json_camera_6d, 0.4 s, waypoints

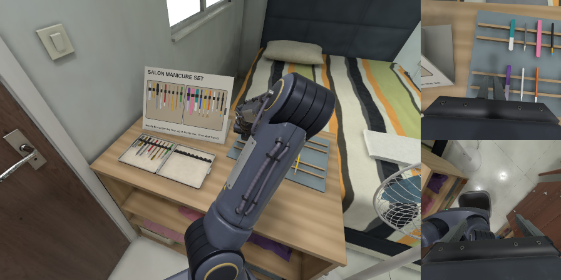R 349 393 80, 0 72 70, 39 64 -66, 110. L 166 -6 853, 18 38 91, 90 30 -30, 10. Base. Head 67 44. Camera 659, 0 -72 -70
{"right": {"position": [0.349, 0.393, 0.080], "rotation": [0.922, -0.270, 0.277, 0.387, 0.644, -0.660], "gripper": 0.110}, "left": {"position": [0.166, -0.006, 0.853], "rotation": [0.390, -0.874, 0.289, 0.903, 0.302, -0.304], "gripper": 0.010}, "base": [0.000, 0.000, 0.000], "head": [1.174, 0.773]}

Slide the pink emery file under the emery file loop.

{"right": {"position": [0.350, 0.393, 0.080], "rotation": [0.922, -0.269, 0.278, 0.387, 0.645, -0.659], "gripper": 0.110}, "left": {"position": [0.331, -0.022, 0.878], "rotation": [0.407, -0.872, 0.273, 0.892, 0.315, -0.325], "gripper": 0.010}, "base": [0.000, 0.000, 0.000], "head": [1.173, 0.773]}
